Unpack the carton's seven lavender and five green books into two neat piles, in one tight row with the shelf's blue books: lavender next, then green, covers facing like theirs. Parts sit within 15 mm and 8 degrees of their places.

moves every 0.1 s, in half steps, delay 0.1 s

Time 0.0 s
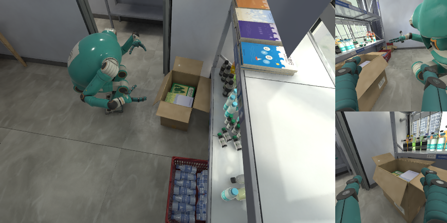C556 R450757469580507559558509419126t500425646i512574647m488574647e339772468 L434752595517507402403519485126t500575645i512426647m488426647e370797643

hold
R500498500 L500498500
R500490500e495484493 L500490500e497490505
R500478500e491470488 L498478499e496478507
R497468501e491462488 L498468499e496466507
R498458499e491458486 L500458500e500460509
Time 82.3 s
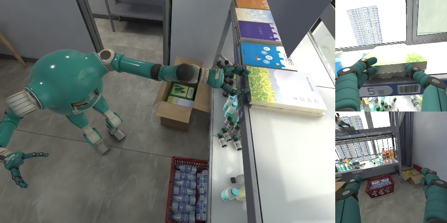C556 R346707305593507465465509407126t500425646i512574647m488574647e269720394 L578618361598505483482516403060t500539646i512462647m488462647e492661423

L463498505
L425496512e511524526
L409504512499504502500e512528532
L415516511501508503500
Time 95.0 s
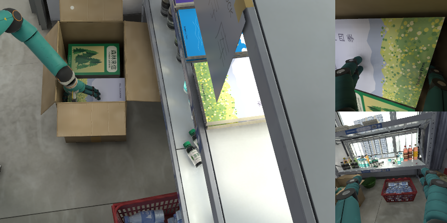C564 R384900317596507527526509404126t500425646i512574647m488574647e269914344 L443999515526596502404527494126t500585640i512429647m488429646e381911539

L483498499500500503500t500482507
L479496498t500483506
L480498499500500503500t500487504
L489504499
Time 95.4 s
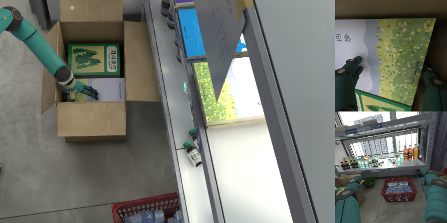C564 R384900317596507527526509404126t500425646i512574647m488574647e269914344 L440999515525597502403525494123t500569647i512429647m488429646e381909540

L497510500t500496501
L508508500500500497500t500499500
L518502502500500494500t500501500
L523496501501500489500t500501500i500501500
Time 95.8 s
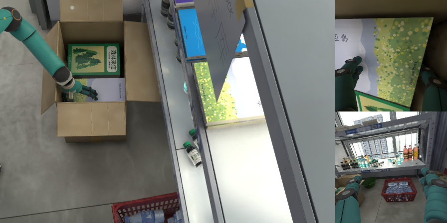C564 R384900317596507527526509404126t500425646i512574647m488574647e269914344 L440999515526597502404526494122t500568647i512428647m488429646e380910540

L527490500501500483500
L530488500501502480500
L530488500501502480500
L525490501501500486500t500487505
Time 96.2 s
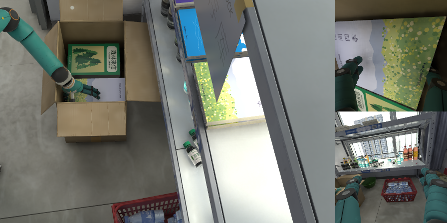C564 R384900317596507527526509404126t500425646i512574647m488574647e269914344 L443999515535594502406535494126t500581642i512429647m488429646e378911540

Lt500482507
L520494501t500479508
Lt500476508
Lt500474509
L520488501500500497500t500472509
L520480501499500501500t500470509
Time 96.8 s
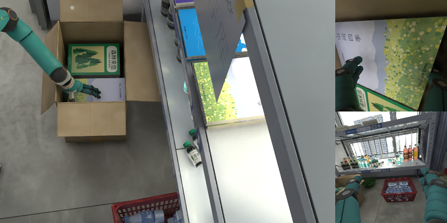C564 R384900317596507527526509404126t500425646i512574647m488574647e269914344 L443999515536593503407536494126t500581642i512429647m488429646e377911541

L521472500t500469509
L521466500500502494500t500469508
L523460501500502497500t500468508
L528450501t500468507
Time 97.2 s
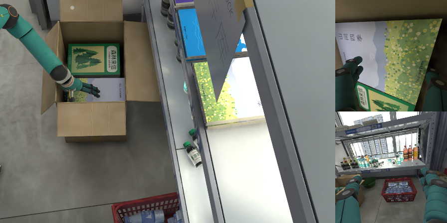C564 R384900317596507527526509404126t500425646i512574647m488574647e269914344 L443999515534594502406534494126t500577644i512429647m488429646e377909542

L530438500500500492500t500467507
L530430500499500484500t500466507
L530424500500502476500t500465507e485462528
L531422499501502469500t500464507
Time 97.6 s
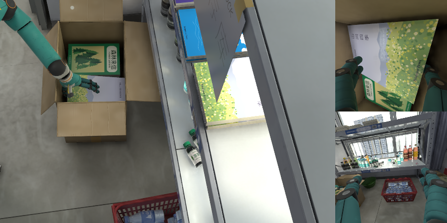C564 R384900317596507527526509404126t500425646i512574647m488574647e269914344 L443999515538592502408539494126t500577644i512429647m488429646e375900549

L530432500502502466500t500463507
L528444499503500465500t500462507
L528450499502500463500t500461506
L527452497500502462500
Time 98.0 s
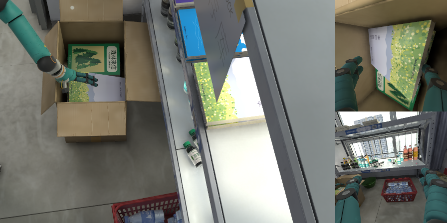C564 R383900317596507527526509404126t500425646i512574647m488574647e269914344 L443992515552585504415552494126t500576644i512429647m488429646e369897552

L529454496500502462500t500462506
L531456496501500459500t500464506
L531458496502500458500
L531458496501502456500t500466506
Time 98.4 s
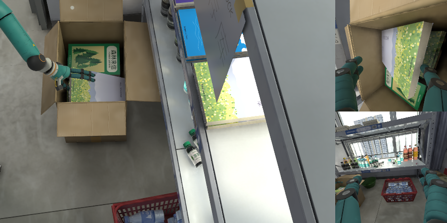C564 R383900317596507527526509404126t500425646i512574647m488574647e269914344 L442984515566575505425566495126t500574645i512429647m488429647e359898554

L534452496501502453500t500467506
L513456496499498457500t500487502
L507452496501498459500t500499500e426548470
L506458497502500460500t500505500e432546464
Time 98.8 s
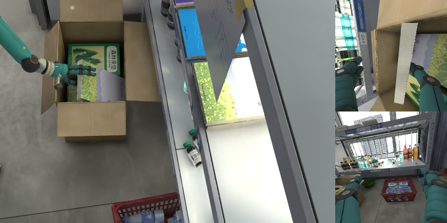C564 R384900317596507527526509404126t500425646i512574647m488574647e269914344 L447974515585553505447585496101t500547651i512429647m488429647e347905551

L506462497503502462500t500509499
L503470497502500466500t500510498
L501484499501500480500t500510497
Lt500509497
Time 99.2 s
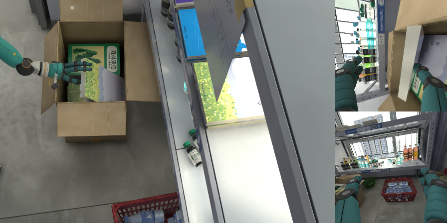C564 R384900317596507527526509404126t500425646i512574647m488574647e269914344 L447967515595531506469595497116t500562649i512429647m488429647e333915542

L503496500t500507498
Lt500505498
Lt500503499
hold
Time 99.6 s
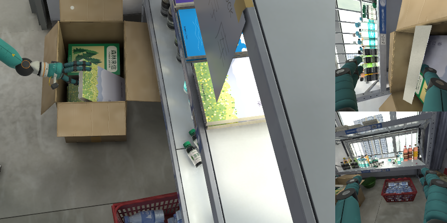C564 R384900317596507527526509404126t500425646i512574647m488574647e269914344 L447966515595531506470595498126t500575644i512429647m488429647e331916541

Lt500497502
hold
L503500500t500494503i500505500m500505500
L506504500500500503500t500496502i500512500m500512500
L506510500500500508500i500512500m500512500
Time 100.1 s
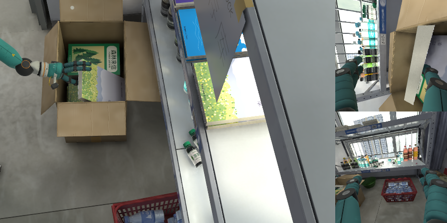C564 R384900317596507527526509404126t500425646i512574647m488574647e269914344 L447966515595531506469595498126t500577644i512431647m488430647e331916541

L506512500499500511500i500511500m500511500
L506512500501500513500i500511500m500511500
L506510500501500513500i500511500m500512500
L507510502499500511500i500511500m500512500
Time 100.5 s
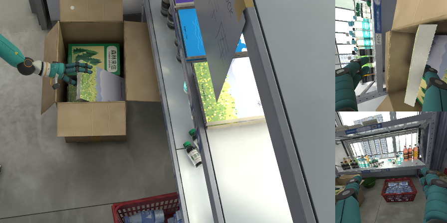C564 R384900317596507527526509404126t500425646i512574647m488574647e269914344 L448969515592538506462592497115t500577644i512446647m488445647e336914544

L507512502499500511500i500511500m500512500
L506512500501500513500t500497501i500512500m500512500
L506512500501500513500i500512500m500512500
L506512500501500513500i500512500m500512500
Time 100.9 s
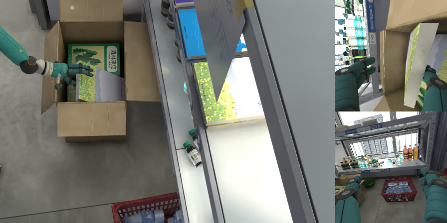C564 R384900317596507527526509404126t500425646i512574647m488574647e269914344 L449972515588546506454589497099t500576645i512459647m488460647e341910547

L504512502501500513500t500493502i500501500m500501500
L504512502501500513500t500483503i500503499m500503499
L507512502501500513500t500473504i500510497m500509497
L507512502501500513500t500464503i500519495m500519495e536478513
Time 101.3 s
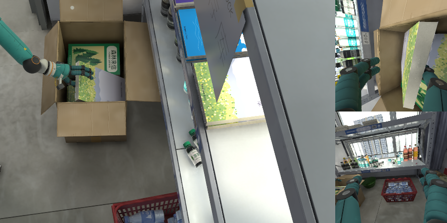C564 R384900317596507527526509404126t500425646i512574647m488574647e269914344 L450975515583555506445584496082t500567646i512468646m488468646e349907550

L507512502499500514500t500470502
L508512503499500511500t500473498i500521495m500522495
L514518503t500474493i500517496m500518496
L520522504t500471489i500523495m500523495
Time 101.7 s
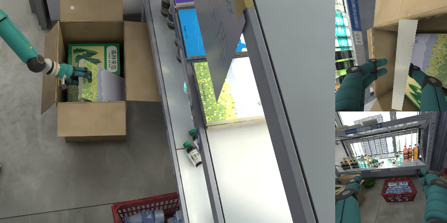C564 R384900317596507527526509404126t500425646i512574647m488574647e269914344 L451978515579561505439579495035t500539649i512486642m488487642e354904551

L527530503501502501500t500494498i500480506m500479506
L532534503t500495500i500475506m500475506
L524524503500500500500i500473504m500473504
L508506500t500496500i500489501m500489501
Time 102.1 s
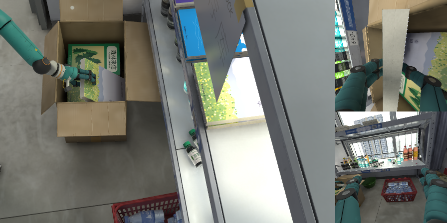C564 R384900317596507527526509404126t500425646i512574647m488574647e269914344 L455984516578562505438578496030t500529645i512481646m488481646e357908548

Li500500499m500500499
Li500505499m500505499
L504502502t500498500i500506500m500506500
L513510502t500499500i500505500m500505500
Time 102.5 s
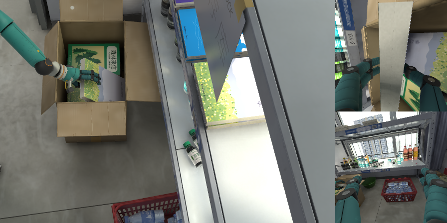C564 R384900317596507527526509404126t500425646i512574647m488574647e269914344 L456985516578562505438578496040t500529646i512471647m488471647e358909548

L518518502i500505500m500505500
L514512501t500499500i500505500m500506500
Li500505500m500506500
Li500505500m500506500
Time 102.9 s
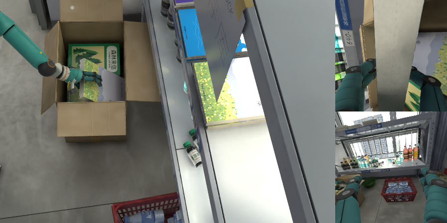C564 R384900317596507527526509404126t500425646i512574647m488574647e269914344 L459988516578562505438578496037t500531646i512477647m488478647e359911546

Lt500498499i500505500m500506500
Li500505500m500506500
Lt500498499i500505500m500506500
L501496501t500499500i500505500m500506500
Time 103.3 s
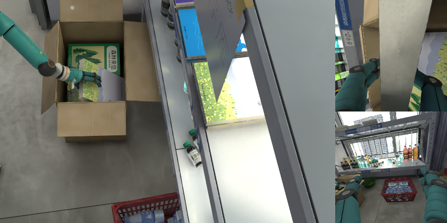C564 R384900317596507527526509404126t500425646i512574647m488574647e269914344 L459988516578562505438578496033t500534646i512483647m488485647e359911546

Li500505500m500506500
Lt500499500i500505500m500506500
Li500505500m500506500
Lt500499499i500505499
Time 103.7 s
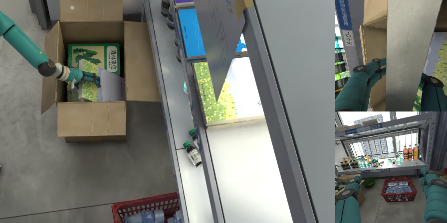C564 R384900317596507527526509404126t500425646i512574647m488574647e269914344 L458988516578562505438578496029t500536646i512489647m488491647e359911546

Lt500499499i500506499
L504496502t500494499i500503499m500503498
Lt500482497i500508496m500510495
Lt500471493i500513493m500516491
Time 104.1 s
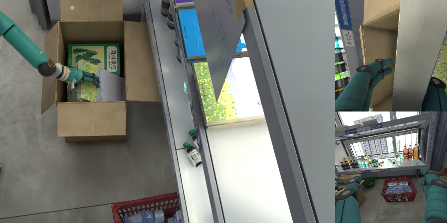C564 R384900317596507527526509404126t500425646i512574647m488574647e269914344 L459987516578562505438578496026t500539646i512495646m488497646e359911546

L501496501t500468490i500516491m500518490
Lm500518489
Lt500470490i500516492m500520489
L501494501
L499490501
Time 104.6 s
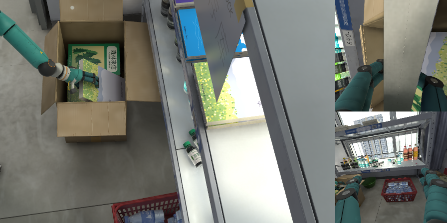C564 R384900317596507527526509404126t500425646i512574647m488574647e269914344 L459987516578562505438578496018t500534645i512498644m488499645e360911546

L492474500
L482454498e496464525
L482438498
L485424498i500518489m500522486
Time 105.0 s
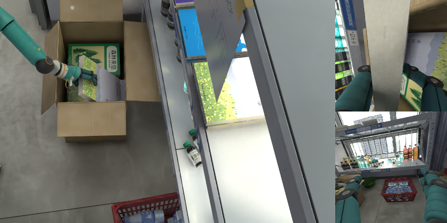C564 R384900317596507527526509404126t500425646i512574647m488574647e269914344 L456981516578563505437578496019t500533645i512497646m488497647e359907549

L489410499
L492402500e508424533
L494396500e514418528
L496396498e514410525
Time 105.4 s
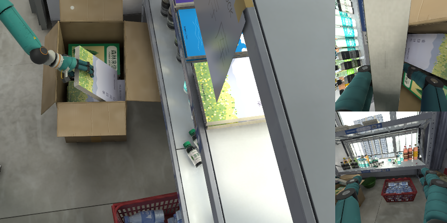C564 R384900317596507527526509404126t500425646i512574647m488574647e269914344 L454962516578563505437578496019t500533645i512497646m488498646e360892556

L499402490500504497500e518414516
L502412479500508497500e521416511
L509428459502516496500
L515444443502526496500
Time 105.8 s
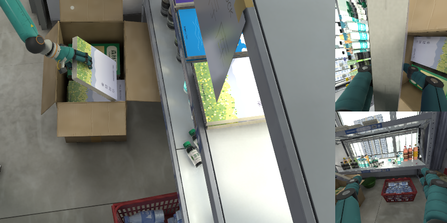C564 R384900317596507527526509404126t500425646i512574647m488574647e269914344 L455942512578563501437578499019t500533645i512497646m488498646e364873561

L519454432499532496500
L521460425499534496500
L521464425500534494500e536480489
Re501500499 L521464425500534494500e537486488
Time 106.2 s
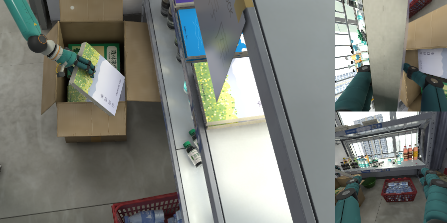C564 R384900317596507527526509404126t500425646i512574647m488574647e269914344 L459932494577560479442580515019t500533645i512497645m488498646e373864559

Re500500500 L522464423499534496500e537492488
Re499500501 L522462423499534496500e539496486
Re499500501 L521462425499534496500e538500485
L522462423497534497500t500472491m500523485e540502482
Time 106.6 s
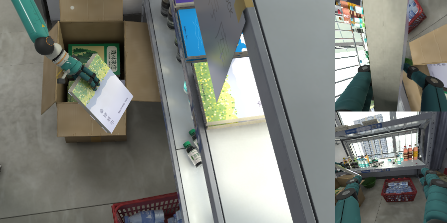C564 R384900317596507527526509404126t500425646i512574647m488574647e269914344 L464926479572559462448581528019t500533645i512497645m488498646e379863557

L522462423497536497500e543500479
L522462423497536497500e546498477
L524460422497536497500e551502473
L524462422497536497500e552500471
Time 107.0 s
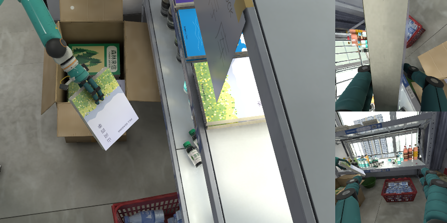C564 R384900317596507527526509404126t500425646i512574647m488574647e269914344 L468919461560557443458582539019t500533645i512497645m488498646e389863552

L524460422496536496500e554498467
L519460429496532496500e548502467
L510472458497518497500e529504476
L502488487e507500493
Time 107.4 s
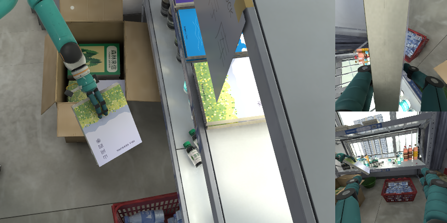C564 R384900317596507527526509404126t500425646i512574647m488574647e269914344 L473911444545555430470584545019t500533645i512497645m488498646e401864545

hold
hold
L500492500499500496500
hold
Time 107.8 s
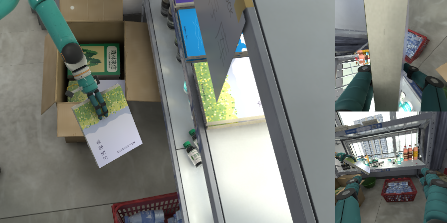C564 R384900317596507527526509404126t500425646i512574647m488574647e269914344 L473911444545555429470584546019t500533645i512497645m488498646e402865544

B500497495
B499491482
B497483466
L497494497 B496476453
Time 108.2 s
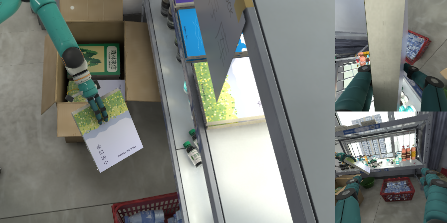C564 R379900313597508523523509403126t500425646i512574647m488574647e267914344 L473911436543554428472584547019t500534645i512497645m488498646e404865541

B495472444
B494471441
B495472444
B496476452
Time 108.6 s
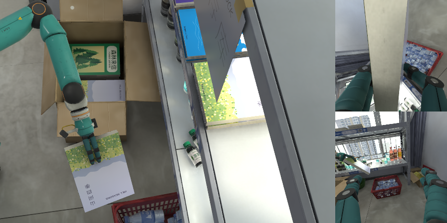C564 R355900292599507507506509401126t500425646i512574647m488574647e250914342 L468911397530554421481584551019t500534645i512497645m488498646e417865514

B497483464
Lt500472492i500518489m500524485 B498491481
hold
hold
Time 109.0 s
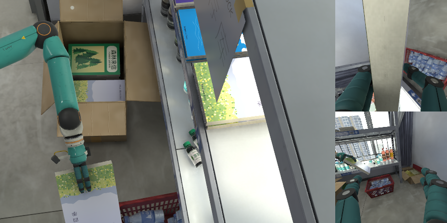C564 R340900282600507498497509400126t500425646i512574647m488574647e238914342 L462911377522554419486584552019t500534645i512497645m488498646e424865494

hold
hold
hold
L505456509492486497500
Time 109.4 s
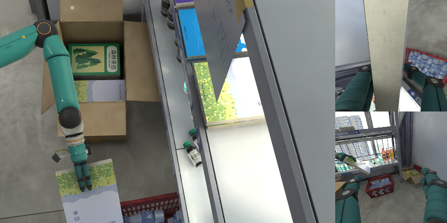C564 R341900283600507498497509400126t500425646i512574647m488574647e239914342 L463911378523554419485584552019t500534645i512497645m488498646e424865495

L513418518486472494500
L513400520482468492500
L512404519482468492500
L513402518482466489500
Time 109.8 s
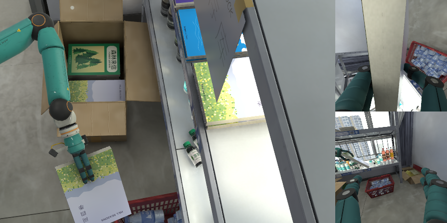C564 R340900283600507498497509400126t500425646i512574647m488574647e239914342 L465895382540546421479589541019t500534645i512497645m488499646e421860499

L515400516484466488500
L515400519484468488500
L515402519484468488500m500524483
L513402518485468487500
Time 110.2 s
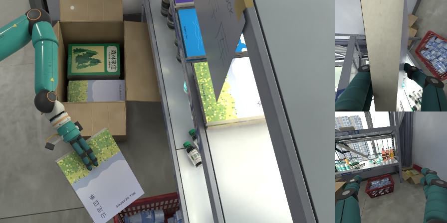C564 R340900283600507498497509400126t500425646i512574647m488574647e238914342 L469874386561535429477594526019t500534645i512497645m488499646e419858501

L512402516487468485500
L512402516487468482500
L513404518487468482500e527500464
L512404516490468483500
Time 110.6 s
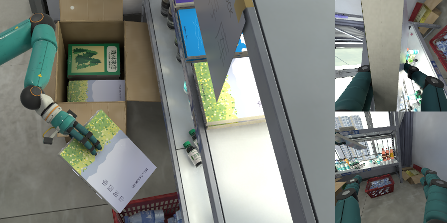C564 R340900283600507498497509400126t500425646i512574647m488574647e238914342 L472854390580522444482598513019t500534645i512497645m488499646e422858497

L512404516491468484500
L513404515491468481500
L515404516492468480500
L513404515494468481500e528474439
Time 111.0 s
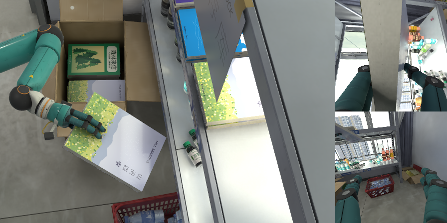C564 R340900283600507498497509400126t500425646i512574647m488574647e238914342 L476833394593510464491600503019t500535645i512497645m488499646e430857485

L512404516494468481500
L512404516495468480500
L515406516498468480500
L515404516498468480500e510456448
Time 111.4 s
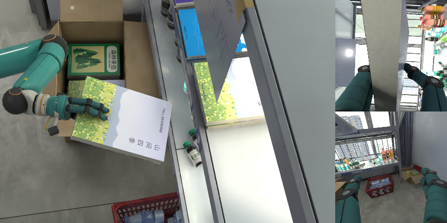C564 R340900283600507498497509400126t500425646i512574647m488574647e238914342 L480813399599498488502600499019t500535645i512497645m488499646e435851471

L512404516498470480500
L511412515501472480500
L508426512501476483500
L505448509501484486500
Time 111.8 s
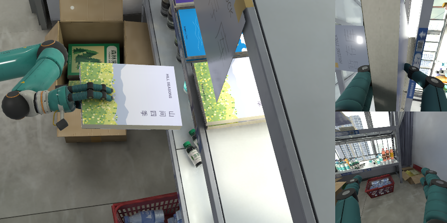C564 R340900283600507498497509400126t500425646i512574647m488574647e238914342 L483794402599486510514599501019t500535645i512497645m488499645e437842460

L503468506501492489500
L501484501502496493500
L500492500
hold
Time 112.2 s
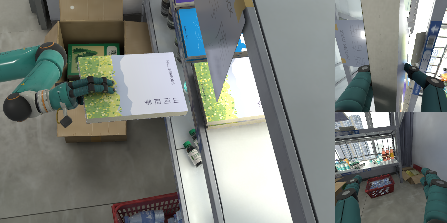C564 R340900283600507498497509400126t500425646i512574647m488574647e238914342 L484788403597482516517598503019t500535645i512497645m488499645e437839456

L499494501
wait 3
L499496501502500496500
L520500504503500494500
L556506508502500493500e499508517
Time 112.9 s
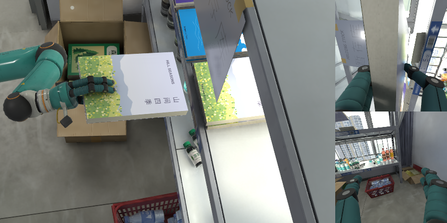C564 R340900283600507498497509400126t500425646i512574647m488574647e238914342 L484788404597482516518598503019t500535645i512497645m488499645e437839456

L584510512502500493500
L590510513502500493500
L589510514502500493500
L587510513502502493500
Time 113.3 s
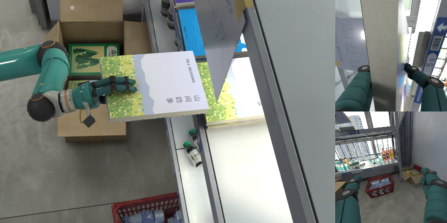C564 R341900283600507498497509400126t500425646i512574647m488574647e238914342 L500790406596480517520598503019t500535645i512497645m488499645e437842459

L586510514503502492500
L583510514e501508499
L579514512e502504493
L570516512
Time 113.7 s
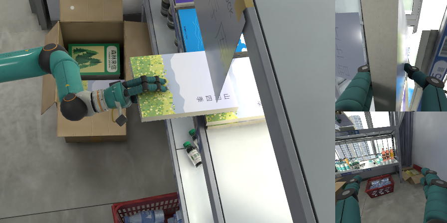C564 R341900283600507498497509400126t500425646i512574647m488574647e238914342 L520794409596477516523597504019t500535645i512497645m488500645e438845459

L562520509
L553520508500500497500
L544522506500500500500
L531522504500502503500
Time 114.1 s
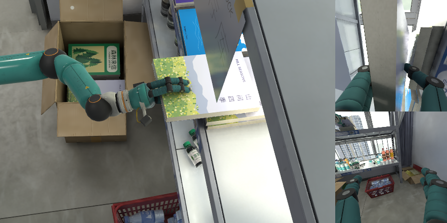C564 R341900283600507498497509400126t500425646i512574647m488574647e238914342 L534799411596477516523597504019t500535645i512497645m488499645e438847455

L520524504500500503500
L510524502498500504500
L504520499498500504500
L503514500
